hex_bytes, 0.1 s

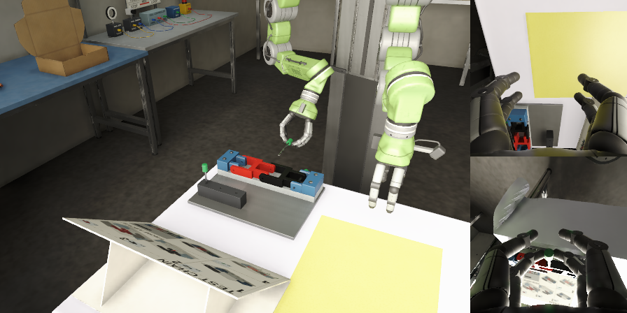R 168 641 1146, -40 84 -36, 86 22 -46, 32, tips 18 -24 147, 18 24 147, -18 13 144, -18 -13 143. L 323 524 691, 0 100 0, -50 0 -87, 92, tips 18 54 147, 18 -54 146, -18 -54 146, -18 54 147. Base. Camera 701, -2 52 85, 100 4 0

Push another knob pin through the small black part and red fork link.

7E38078347F681181FBE6800800800800800800800800800800800800800800800800800800437800800800800800800800800800800800800800800800
